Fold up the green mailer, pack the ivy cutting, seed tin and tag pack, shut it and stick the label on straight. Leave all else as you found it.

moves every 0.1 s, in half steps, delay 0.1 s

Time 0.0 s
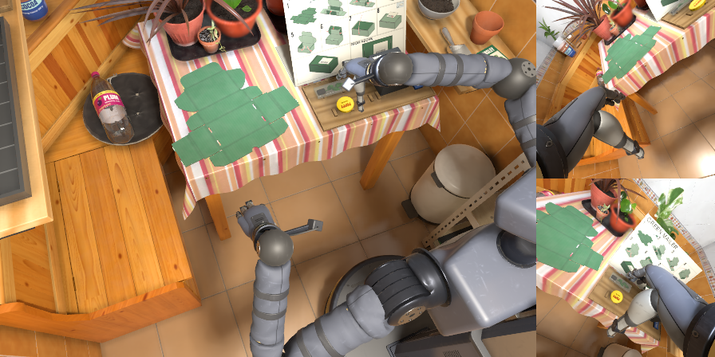C565 R555725421500600500461500592096t515488623i521606624m504606625r487607622l472604602e644693405 L495747330500600500538500408096t515512623i521394624m504394625r487393622l472396602e501752249

hold
B500500502
B500500508
B500500517
B500500525
L499500498 B500500533
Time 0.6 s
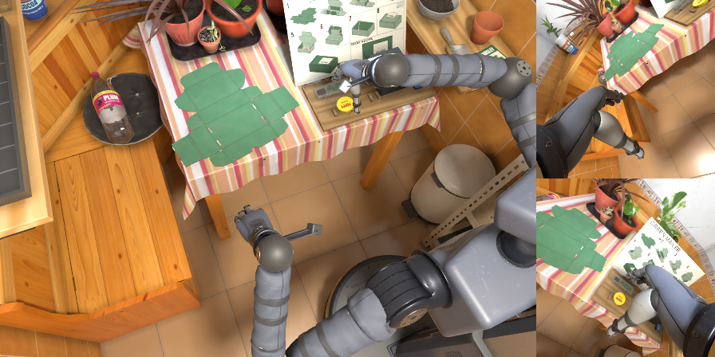C565 R550725419500600500458500591096t515488623i521606624m504606625r487607622l472604602e641693406 L494747326500600500542500409096t515512623i521394624m504394625r487393622l472396602e502752246

R497500499 L499500498 B500500540
B500500547
R499500498 L499500498 B500500553
B500500559
B500500564
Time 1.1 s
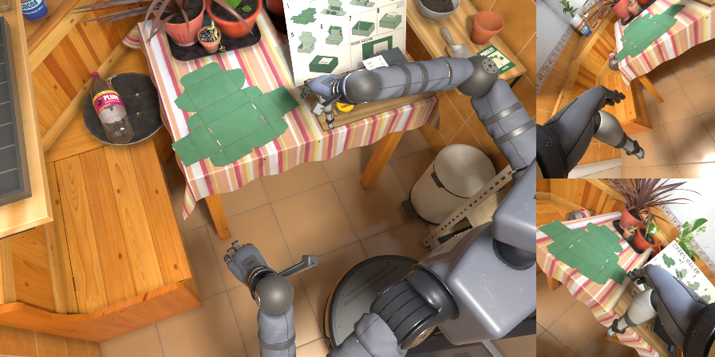C565 R529725404500600500443500582096t515488623i521606624m504606625r487607622l472604602e622693407 L490747303500600500557500418096t515512623i521394624m504394625r487393622l472396602e511752227

R499498498 L501500497 B500500569
B500500573
B500500576
B500500578
B500500580
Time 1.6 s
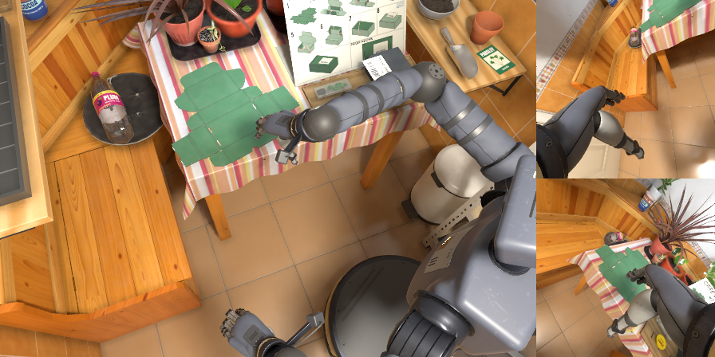C565 R501725374500600500423500564096t515488623i521606624m504606625r487607622l472604602e591693403 L492747266500600500577500436096t515512623i521394624m504394625r487393622l472396602e532753200

B500500581
B500500582
B500500581
B500500579
B500500577
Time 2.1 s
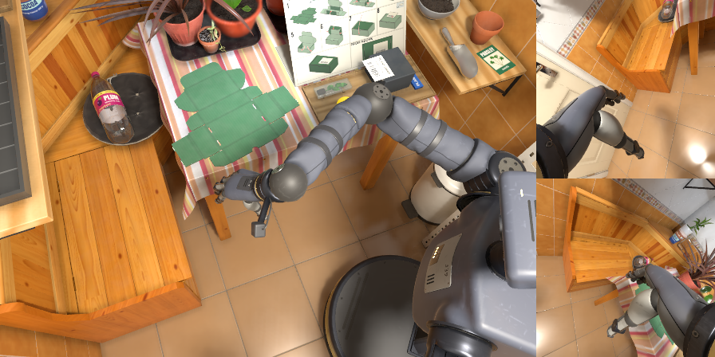C565 R482725333500600500407500537096t515488623i521606624m504606625r487607622l472604602e558693388 L506747227500600500593500463096t515512623i521394624m504394625r487393622l472396602e564753177

B500500574
B500500570
B500500565
R501500502 B500500559
B500500553
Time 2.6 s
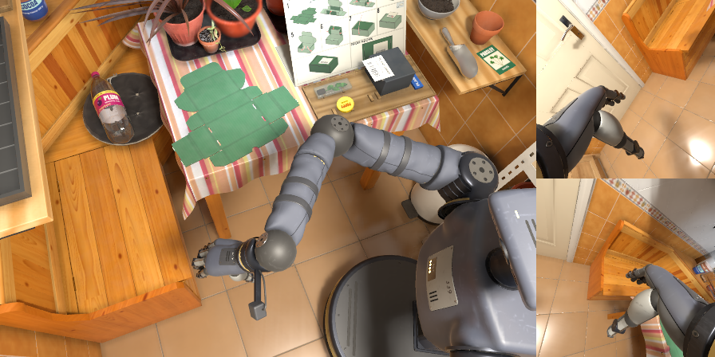C565 R476725293500600500401500510096t515488623i521606624m504606625r487607622l472604602e534693366 L527747198500600500599500489096t515512623i521394624m504394625r487393622l472396602e598753165

B500500547
L499500503 B500500541
R501500502 B500500533
B500500525
R499500503 B500500518
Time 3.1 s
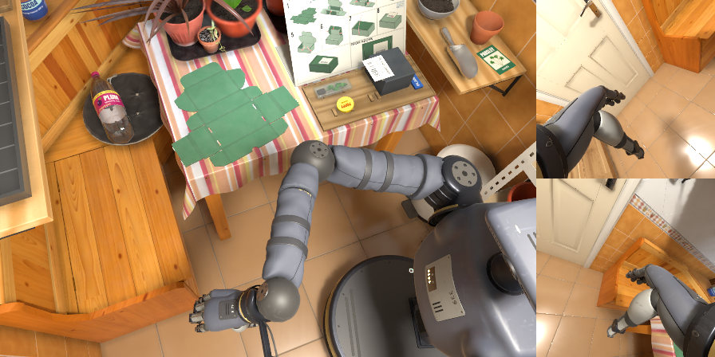C565 R477725270500600500400500495096t515488623i521606624m504606625r487607622l472604602e522693350 L543747184500600500600500505096t515512623i521394624m504394625r487393622l472396602e620753163

R500500504 L499498503 B500500510
B502500503
B508500500
B518500499
L496502500 B529500500
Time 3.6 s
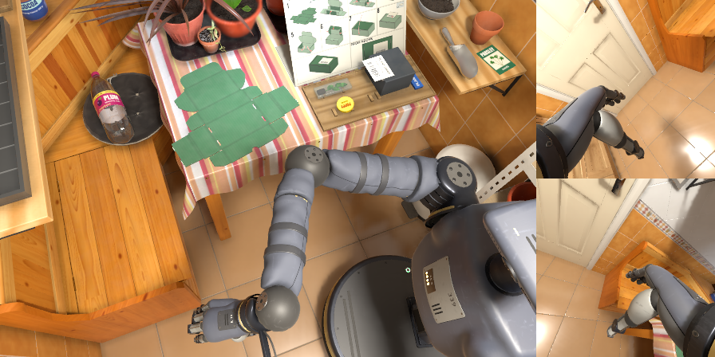C565 R476724267500600500400500492096t515488623i521606624m504606625r487607622l472604602e519693347 L544746182500600500600500508096t515512623i521394624m504394625r487393622l472396602e623752163

B538500500
B546500500
B553500501
B559500501
B563500501
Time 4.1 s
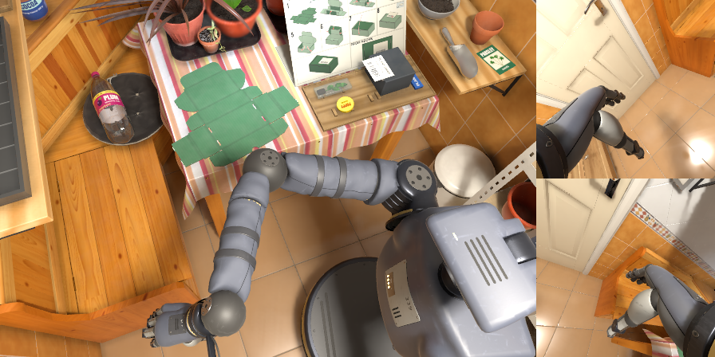C565 R451725264500600500400500492096t515488623i521606624m504606625r487607622l472604602e497693345 L519747180500600500600500508096t515512623i521394624m504394625r487393622l472396602e601752161

B566500501
B567500501
B566500501
B564500501
B560500501
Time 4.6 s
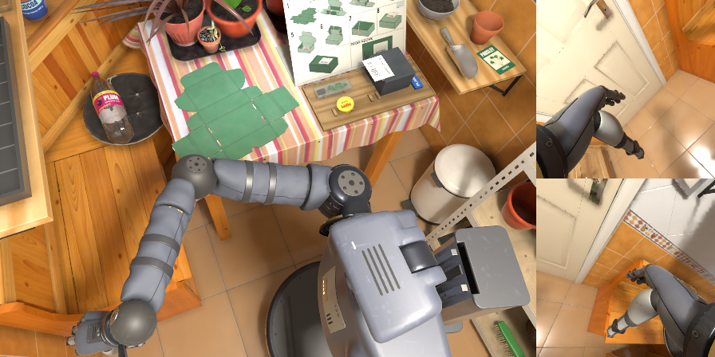C565 R415725261500600500400500491096t515488623i521606624m504606625r487607622l472604602e460693341 L483747177500600500600500508096t515512623i521394624m504394625r487393622l472396602e566752158

B554500501
B548500501
B540500501
B531500501
B521500500
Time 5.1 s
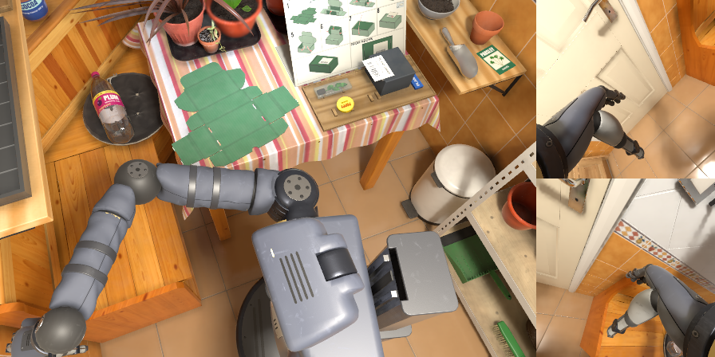C565 R388725258500600500400500491096t515488623i521606624m504606625r487607622l472604602e432693339 L456747174500600500600500509096t515512623i521394624m504394625r487393622l472396602e537752155

B511500500
B503500498
B500500493
B500500484
B500500476
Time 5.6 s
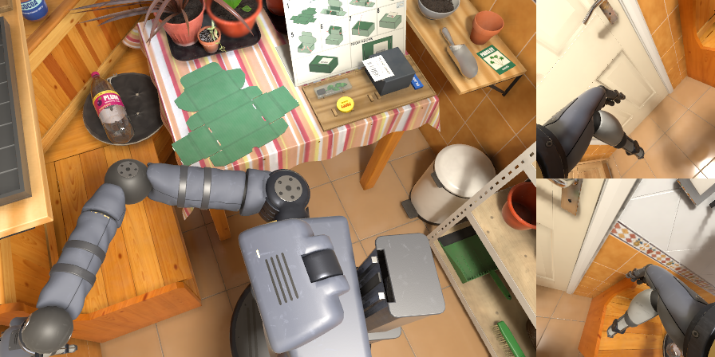C565 R384725259500600500400500492096t515488623i521606624m504606625r487607622l472604602e426693339 L452747175500600500600500508096t515512623i521394624m504394625r487393622l472396602e531752155

R497502503 L496500501 B500500468
B500500461
R501498502 L501498502 B500500454
L499500503 B500500448
R499500503 B500500442
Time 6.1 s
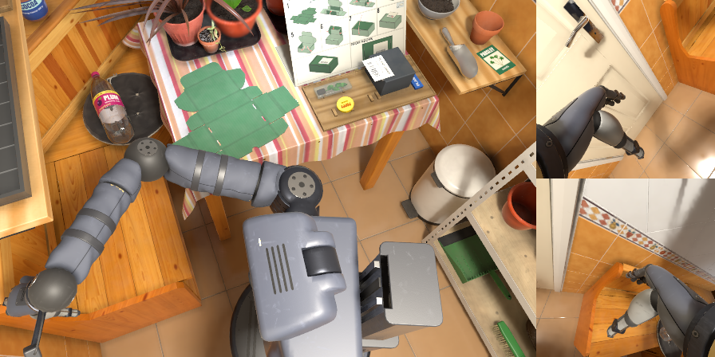C565 R382725281500600500400500507096t515488623i521606624m504606625r487607622l472604602e434693352 L436747187500600500600500493096t515512623i521394624m504394625r487393622l472396602e514752155

B500500437
B500500432
B500500428
R501500502 B500500424
B500500422
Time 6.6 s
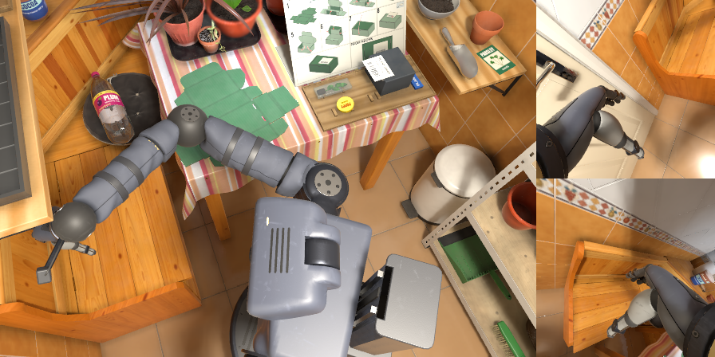C565 R386725319500600500405500532096t515488623i521606624m504606625r487607622l472604602e454693373 L415747214500600500595500468096t515512623i521394624m504394625r487393622l472396602e483752163

L501498502 B500500420
B500500418
B500500418
B500500419
B500500420
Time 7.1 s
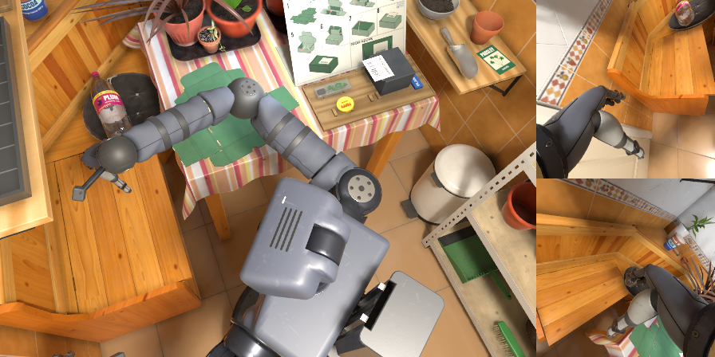C565 R404725361500600500420500560096t515488623i521606624m504606625r487607622l472604602e485693391 L399747252500600500580500440096t515512623i521394624m504394625r487393622l472396602e448752182

L500500500 B500500422
B500500425
B500500428
B500500433
B500500438
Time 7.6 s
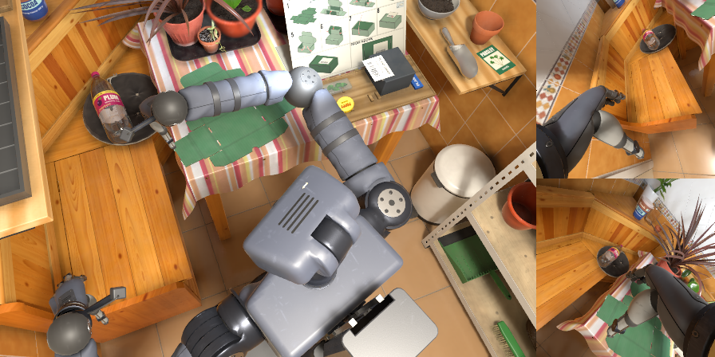C565 R431725393500600500440500580096t515488623i521606624m504606625r487607622l472604602e519693399 L396747291500600500560500420096t515512623i521394624m504394625r487393622l472396602e422752210

B500500444
L501500497 B500500450
R499500498 B500500457
B500500463
L499500498 B500500471
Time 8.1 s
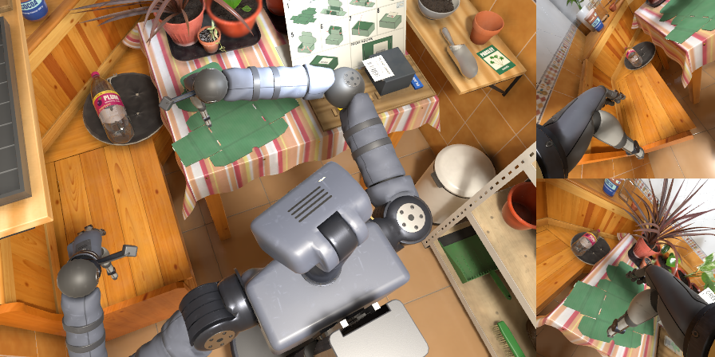C565 R455725410500600500457500590096t515488623i521606624m504606625r487607622l472604602e543693399 L400747317500600500543500410096t515512623i521394624m504394625r487393622l472396602e410752234

B500500479
R499498498 B500500487
R497498497 L499500498 B500500494
hold
hold
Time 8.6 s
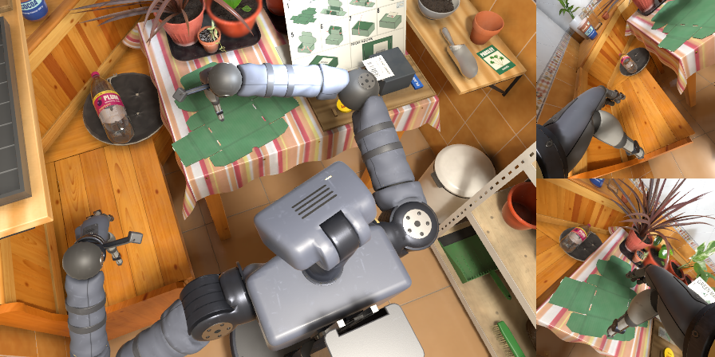C565 R462725414500600500462500593096t515488623i521606624m504606625r487607622l472604602e551693397 L402747324500600500537500407096t515512623i521394624m504394625r487393622l472396602e406752243

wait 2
Lt504498501i500498499
Lt530479502i501490496m500493499r500498499
Lt555449491i503474485m500482496r499488496l498496498
Lt553423471i505467477m500469489r497480491l494491493
Lt518413455i504473478m500469485r496469480l491485487
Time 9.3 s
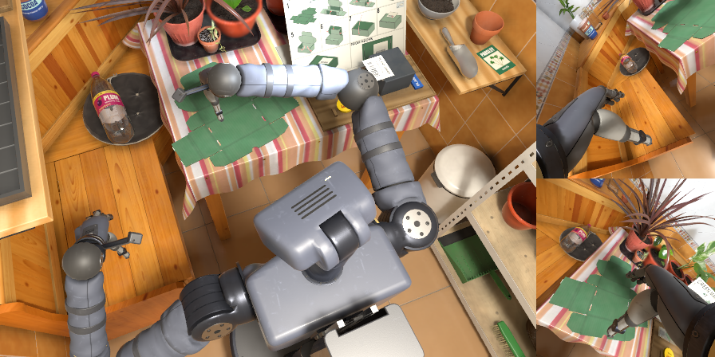C565 R462725414500600500462500593096t515488623i521606624m504606625r487607622l472604602e551693397 L402747324500600500538500407091t548491624i522384620m504385624r487389620l471395602e407752242

Lt488435461i503483483m500478486l491485485
Lt479465479i501493492m500488490r498487489
Lm501493493r499494494
Lt494496498m501495495l498497496
Rt504502501i500502499 Lt495497500i500499499
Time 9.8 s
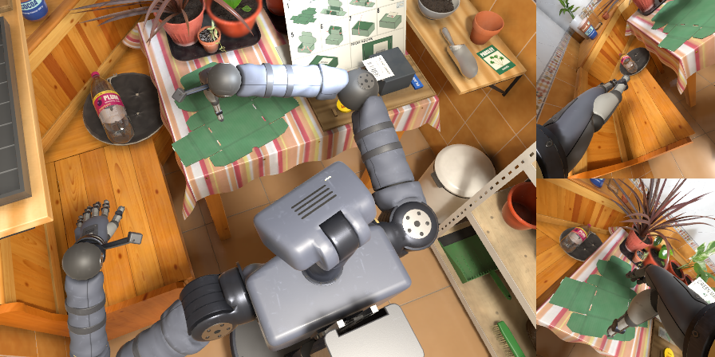C565 R462725414500600500462500593096t515488623i521606624m504606625r487607622l472604602e551693397 L402747324500600500538500407030t561400576i526359600m504350605r483357600l461380589e407752242

Rt531521502i501510496m500507499r500502499 Li500499499m500498498
Rt555551491i503526485m500518496r499512496l498504498 Lt498499500i500499498
Rt553577471i505533477m500531489r497520491l494509493 Lt499499499i501498497
Rt518587455i504527478m500536480r496532480l491515487
Rt488565462i503517483m501523485r496524483l491515485
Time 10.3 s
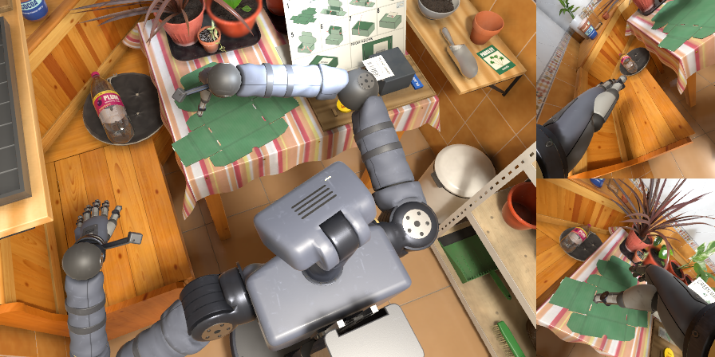C565 R462725414500600500462500593076t572536614i524628612m504626621r486619617l470607600e551693397 L402747324500600500538500407029t556397575i526358599m505347602r483355598l461380589e407752242

Ri501507492m501511491
Rt486513493m500505495r499504496
Rt491506498i500500499m500504496r500503496l498503496
R500496500i500501499r500503496 L500496500
R500486500i500501499e500486500 L500486500e500486500
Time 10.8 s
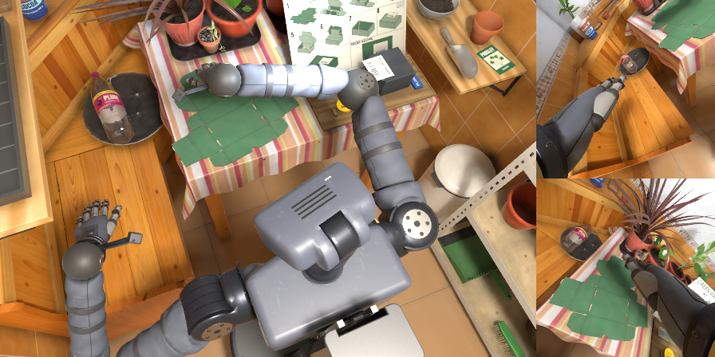C565 R462725414500600500462500593030t559602576i526640601m504652603r482644599l461620589e551693397 L402747324500600500538500407029t556396575i527357597m505347602r483355598l461380589e407752242

R500470500t499501499r500502497e500468500 L500470500e502470499
R502454499i501503497e500456500 L502454499e498456501
R502448499e499454498 L502448499e494450502
R500452500i500501499e499456498 L500452500e494454502
R500462500i500501499e500462500 L498460501e500462500
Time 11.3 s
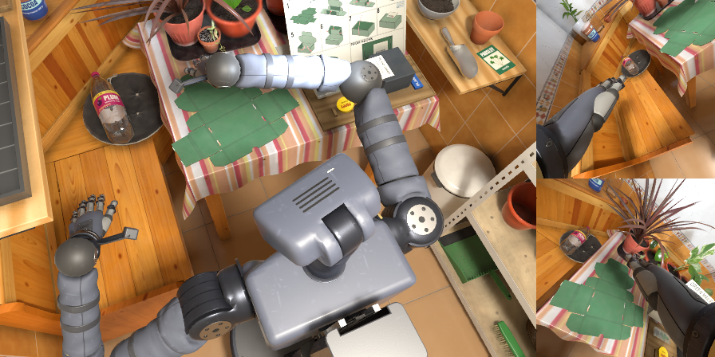C565 R462715414500600500462500593029t556604575i527642599m504653602r483642601l461620589e551684397 L402737324500600500537500407029t556396575i527357597m505347602r483355598l461380589e406743243

R500462500e500462500 L500460500e500462500
R500460500i500501498e500462500 L500462500e500462500
R500468500e501464502 L502468499e504466499
R500482500e501476504 L500482500e509478496
Ri500500499
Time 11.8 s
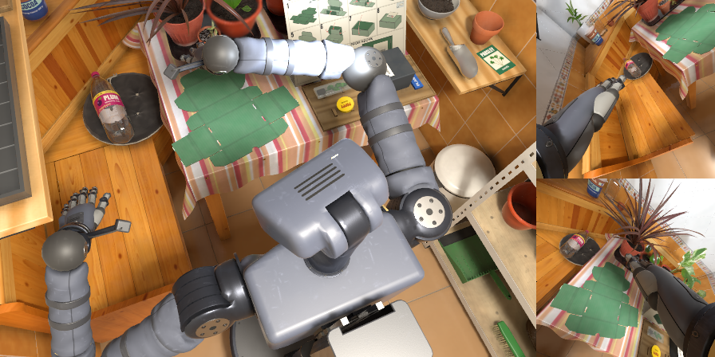C565 R462705414500600500462500593029t556604575i526642599m504653602r483642601l461620589e551673397 L402727324500600500538500407029t556396575i527357597m505347602r483355598l461380589e406733243

Ri500500499
hold
Ri501504495
L502498499
Le500506506
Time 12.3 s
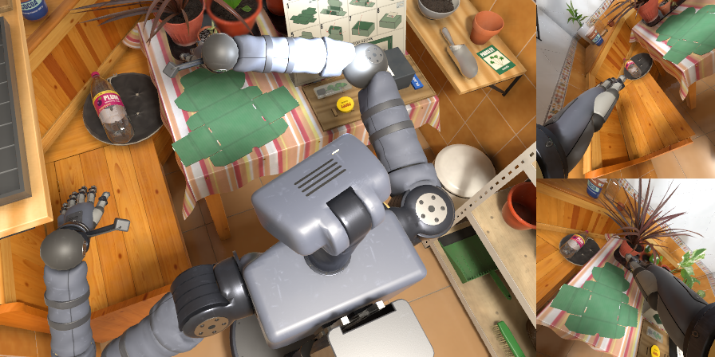C565 R462704414500600500462500593027t556604575i526639602m504653602r483642601l461620589e551672397 L402726324500600500538500407029t556396575i527357597m505347602r483355598l461380589e407732242

Le502516516
Ri500503496 Le502522523
R503502501497500503500 L501500502e500520523
R510512515473504525500 L505510519498508501500e491492504
R519522533445508548500 L510522543496516501500e482466492
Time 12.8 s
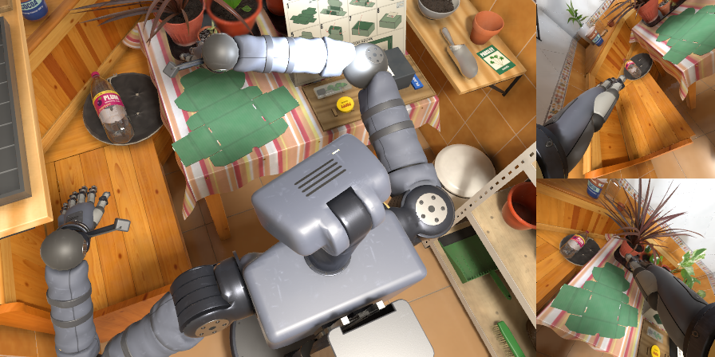C565 R462704414499600499462500593028t556604575i526640601m504653602r483642601l461620589e551673398 L402726324500600500538500407029t556396575i527357597m505347602r483355598l461380589e407736247

R529526543435512561500 L514526555496520500500e478462500
R531524542434518563500 L515526556497520499500e478466508
R528520534434522563500 L511528553498520501500e475466514
R524516529433522561500 L509528552498520501500e474472522
R524514529434524559500 L510526554498520501500e474472529
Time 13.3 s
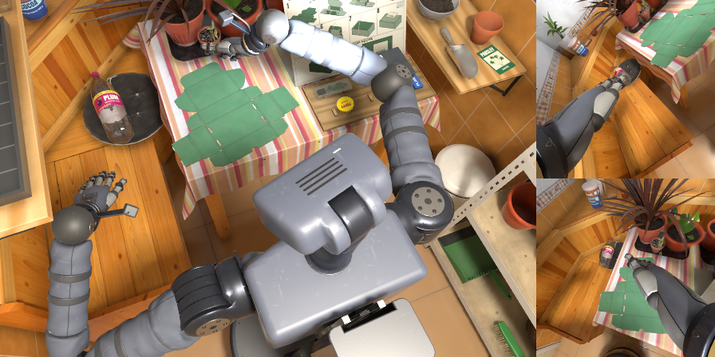C565 R466709421447570452465533588028t556604575i526640601m505653602r483642601l461620589e574697403 L405733337499600496521496402029t556396575i527357597m505347602r483355598l461380589e401726248

R522514530434528559500 L512526555498520501500
R521512526432530558500 L512526555498520501500
R517510523429530556500 L511526553498520501500
R514508525429530555500 L509526552498520501500e489510555
R512508527429530555500 L511528553499520498500
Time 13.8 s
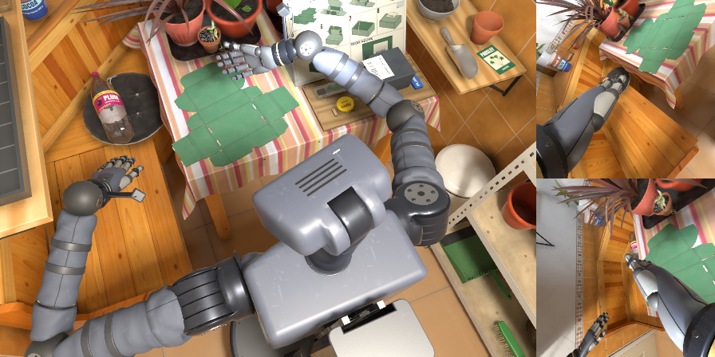C565 R471710429414494450458563566028t556604575i526640601m505653602r483642601l461620589e588724395 L408741352497600493501493400029t556396575i527357597m505347602r483355598l461380589e393715257

R512506527426528553500 L512528555497520499500
R514506525426526553500 L512526555498520501500
R514504525426526553500 L514526555498520501500
R515504524426526553500 L513528553498520501500
R516504526426524553500 L511528551498520501500
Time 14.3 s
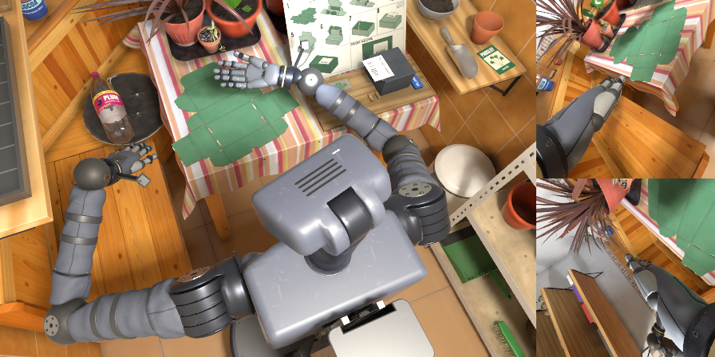C565 R475709438427432501435570531028t556604575i526640601m505653602r483642601l461620589e588744382 L411749367496599490482490402029t556396575i527357597m505347602r483355598l461380589e395727275

R518504525427522555500 L511526553498520501500
R520502525429520555500 L511526553496520501500
R522502524428518553500 L511526553496520501500
R522504524429516550500 L511526553498520501500
R522506524430516548500 L511528553498520501500
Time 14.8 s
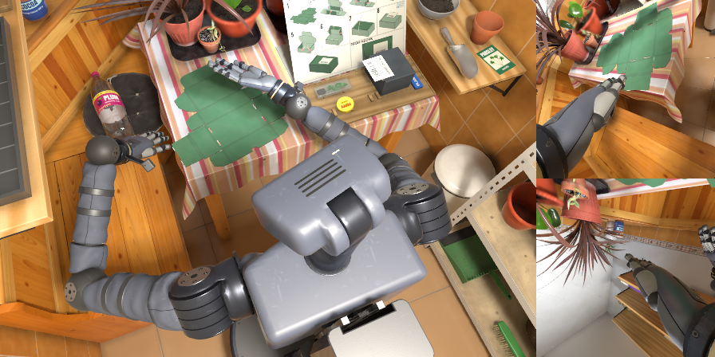C565 R482710448472429565409541506028t556604575i526640601m505653602r483642601l461620589e584753375 L414756381494599487464486408029t556396575i527357597m505347602r483355598l461380589e399732292

R519516523430516546500e470508494 L511528551498520501500
R521528522426516543500e467508493 L513526551498520501500
R522542518424516537500e471504498 L513526553498520501500
R523550515428514529500e477502500 L513526551498518501500
R514536508453510518500e485500501 L508516533498512501500
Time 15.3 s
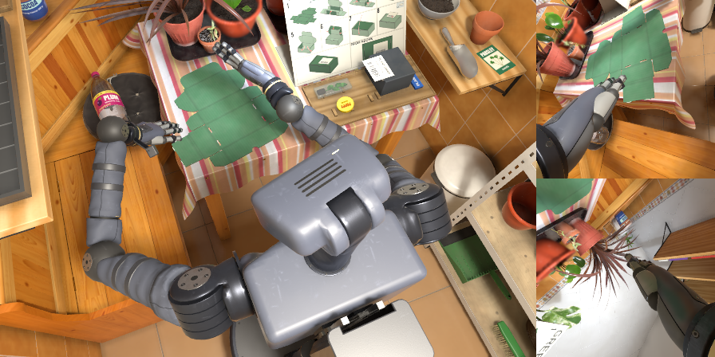C565 R489718455506484599400502506028t556604575i526640601m505653602r483642601l461620589e577754375 L417764396491599486446483417029t556396575i527357597m505347602r483355598l461380589e405734309

R505514502483504506500e494500500
hold
hold
R500498500 L500500500
hold
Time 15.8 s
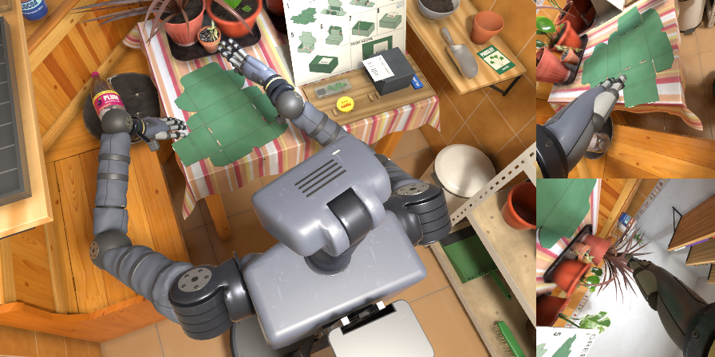C565 R491724456510505599401496510028t556604575i526640601m505653602r483642601l461620589e575754375 L418766400490598486442482420029t556396575i527357597m505347602r483355598l461380589e407733313

R501498502
R503498501 L500500500
L501500502
hold
hold
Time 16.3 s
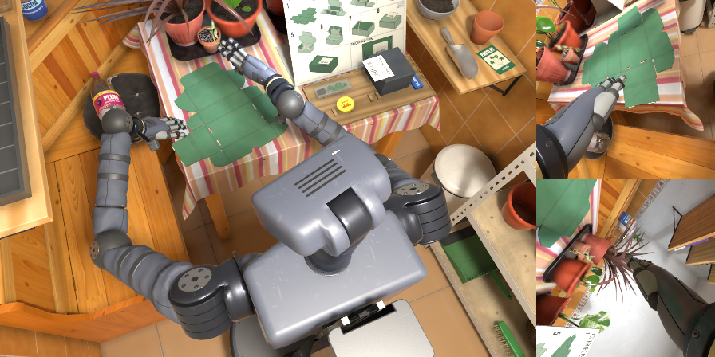C565 R492724457510505599401496510028t556604575i526640601m505653602r483642601l461620589e575754375 L418766400490598486442483420029t556396575i527357597m505347602r483355598l461380589e408733313

hold
R511530502467508510500
R524560506434514518500
R529570504424516520500
R533568503423518518500
R538566499423520516500
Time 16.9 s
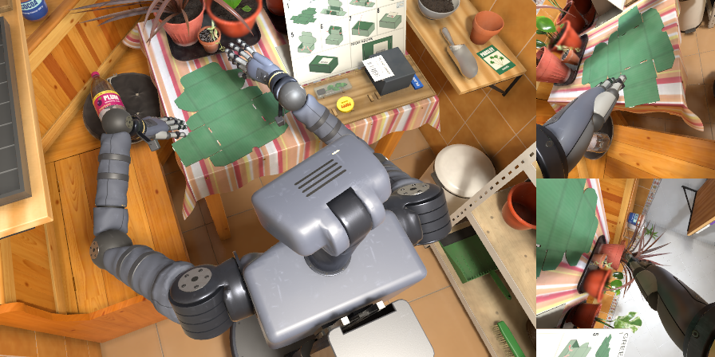C565 R496736457516543589403492521028t556604575i526640601m505653602r483642601l461620589e572753376 L418766400490598486442483420029t556396575i527357597m505347602r483355598l461380589e408733313

R542564497422522514500
R545562494421522512500
R549562488421522512500e501474525
R552566478419522511500e511476524
R554566473424522509500
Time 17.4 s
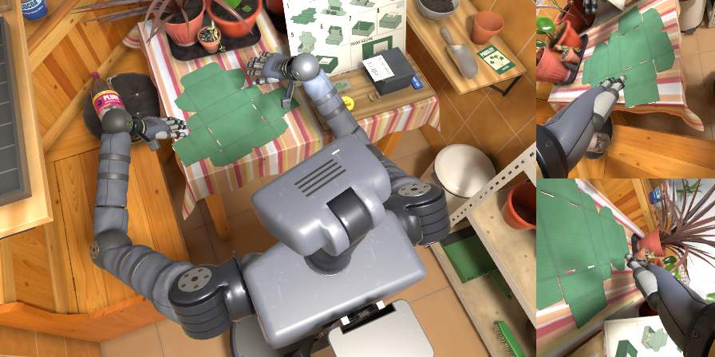C565 R508756453518593531410503543028t556604575i526640601m505653602r483642601l461620589e568749380 L418766400490598486442483420029t556396575i527357597m505347602r483355598l461380589e408733313

R535544478451514506500
R514520491479506501500
hold
hold
hold
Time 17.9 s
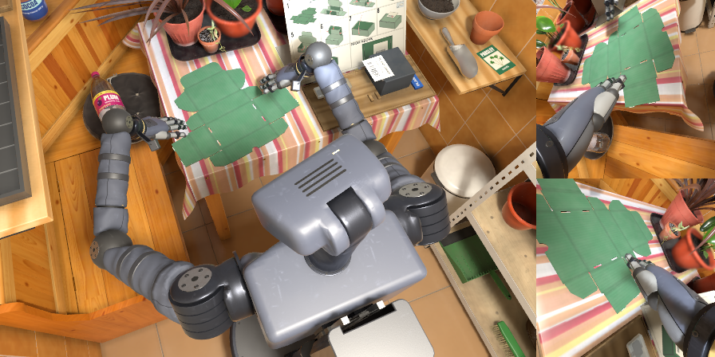C565 R516766447515598491415517549028t556604575i526640601m505653602r483642601l461620589e569747382 L418766400490598486442483420029t556396575i527357597m505347602r483355598l461380589e408733313

hold
Re485504495
Re470508488
R499500498e470508488
Re485504495
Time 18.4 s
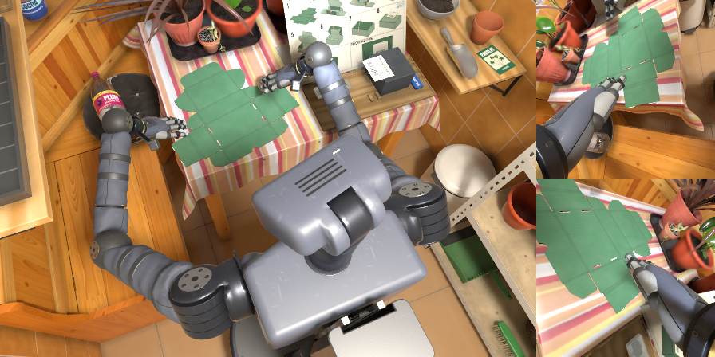C565 R515766448515598491415517549028t556604575i526640601m505653602r483642601l461620589e566748381 L418766400490598486442483420029t556396575i527357597m505347602r483355598l461380589e408733313

hold
hold
hold
hold
R503518503e513502500 L501518502
R507536506e525504499 L501536504
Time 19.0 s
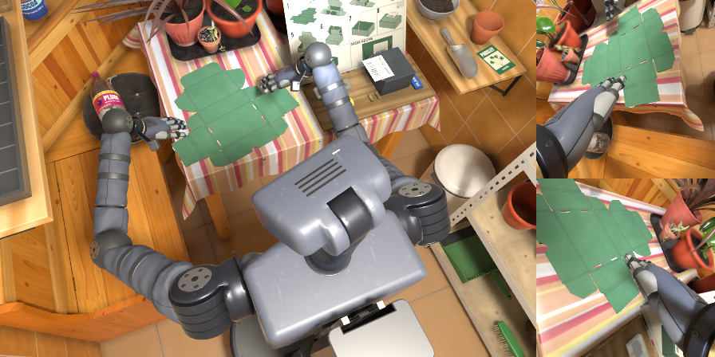C565 R515766448515598492415517549028t556604575i526640601m505653602r483642601l461620589e564748380 L418766400490598486442483420029t556396575i527357597m505347602r483355598l461380589e408733313

R507544508e522508496 L504544505
R507542506 L504542505
R507542506 L501542504
R507538506 L501538504
R503522503 L503524503
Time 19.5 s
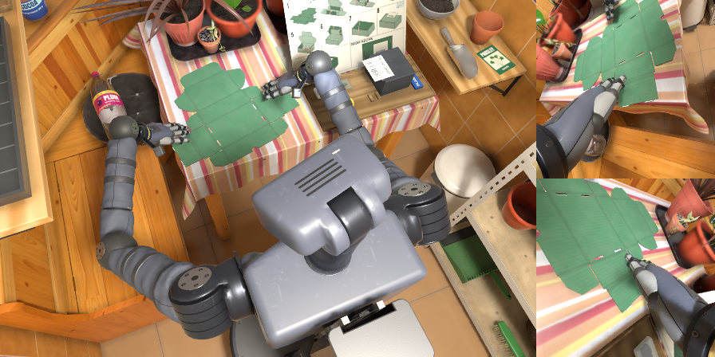C565 R517777449515598491415518549028t556604575i526640601m505653602r483642601l461620589e568750379 L419777402490598486442482420029t556396575i527357597m505347602r483355598l461380589e410737313

R501508502 L501510502m500501501
Ri500503496
R500506500i500503495
Ri500503495
R503504501i500503495m499499501 L503504501m499501502
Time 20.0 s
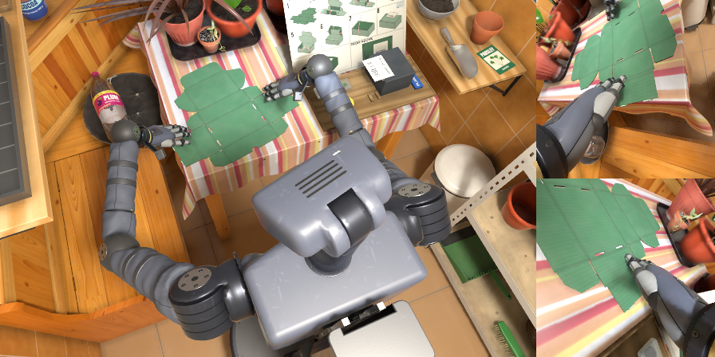C565 R518780450514599492414516549029t556604575i526641600m505654601r483642601l461620589e569751378 L419780402490599487442484420030t556396575i527357597m505346601r483355598l461380589e411738313

Ri500503495
R499500496i500503494 L506502498m499502503
R501498491i500503494m499498502 L511500494
R505500479i501502497m499498503 L515500488
R511500468i500500499m500498503 L517500483
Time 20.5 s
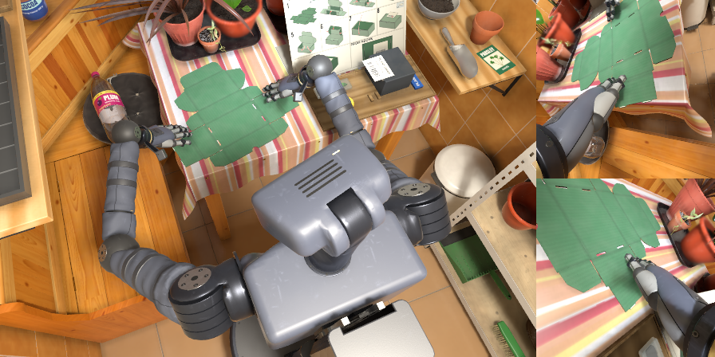C565 R518780449515599492415517549030t556604575i526643598m503654601r483642601l461620589e569751378 L420780402490599487442484420030t556396575i527357597m502347602r483355598l461380589e411738312

R518500461 L515502477496502501500m503501502
R520500456497502499500i500499501m502498503 L511502472498504501500
R522500451497504499500i501502497 L510502471498504501500m504502503
R525502448i501503496m502497503 L512502470498504501500m503504505
R526502443499502498500i501504495m501495505 L514500469m503505505
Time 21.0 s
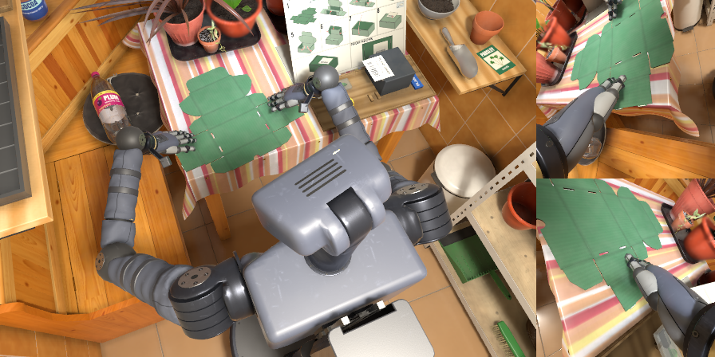C565 R522779438514599491416517551029t555604575i526640601m504654602r483642601l461620589e575758370 L424780396490599487441484421030t556396575i527357597m503345601r483355598l461380589e409740307

R527502441i501504495m501496504 L515500467498504501500m503505505
R528502443497502499500m502499501 L513502467m503504504
R526502443497504499500i500501499 L514502469496504500500m503501501
R523502448 L513502472
R522502456499502498500i500501499e515514465 L512502474498504501500
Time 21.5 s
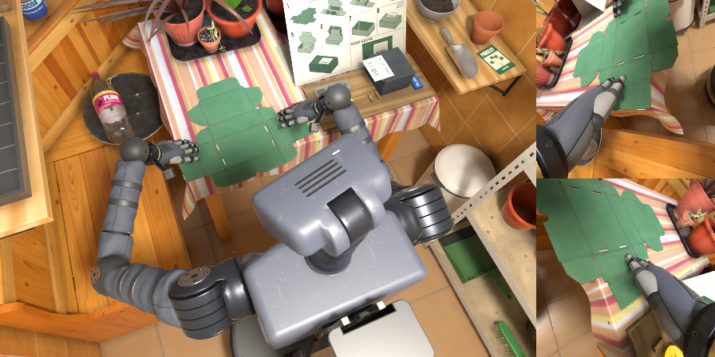C565 R529779422514599491417516553029t555604575i527642599m505653602r483642601l461620588e583765359 L428779387490599487439484422030t556396575i527357597m504347602r483355598l461380589e407741300

R516500464i500501498 L509502479m502502502
R511500472497502499500m500498502l500502497 L507502485
R507500485 L504502492
R502502495i500500499 L501502497
L502502499498502501500m501503503
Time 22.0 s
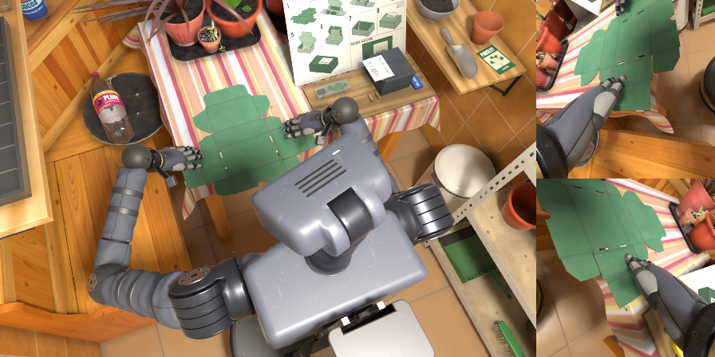C565 R533779413514599491418517555029t555604575i527641600m505654602r483642601l461620589e586767351 L430780383489599487438484423030t556396575i527357597m505346601r483355598l461380589e406742295

Ri500502497
Lm501503503
Ri500503496m500498502 Lm501503504
R501498502i500503495 L498498501m501504504
R503486507i501504495 L495486504
R503474507m500498502 L490476512500502500500m501503503
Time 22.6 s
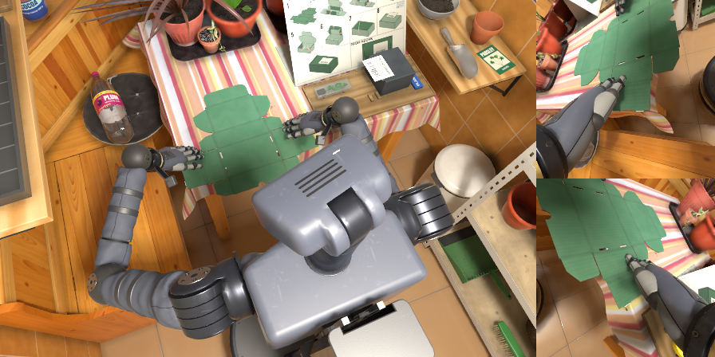C565 R533779413514599490418517554028t555604575i526641600m505653603r483642601l461620589e586767351 L430779383489599487438483424029t556396575i527357597m505348603r483355598l461380589e406742296

R488478473500506500500m500501500 L482488526508506493500m500499500
R466490432500514500500m500502499 L477508536513510484500m499498498
R456496412500516500500m500501499 L472518540518514480500m499498498
R455496410500516500500m500501498e496514461 L472522540521514482500
R456498412500516500500m500501498e503510469 L473524542521512482500
